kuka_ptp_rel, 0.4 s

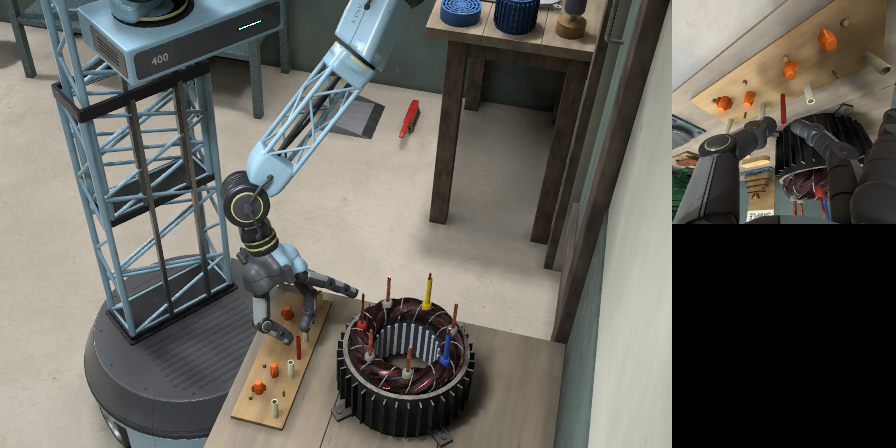R joints -32 78 -45 126 -43 -57 -26, 610 -74 893, 40 7 -92, -5 100 5, 18, tips 0 -22 176, 30 125 157, 0 19 178, -30 124 157. Torso joints 758. Base. Camera 1484 -677 2140, -57 46 -68, 62 78 1

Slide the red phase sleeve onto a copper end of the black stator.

PTP_REL {A1 0.50, A2 1.64, A3 1.09, A4 -1.72, A5 1.31, A6 0.39, A7 -0.17}
GRIP(8.1)
SET_thumb({thumb_x 0.0, thumb_y 5.2, thumb_z 0.1})
SET_middle({middle_x 0.0, middle_y -5.6, middle_z 0.0})
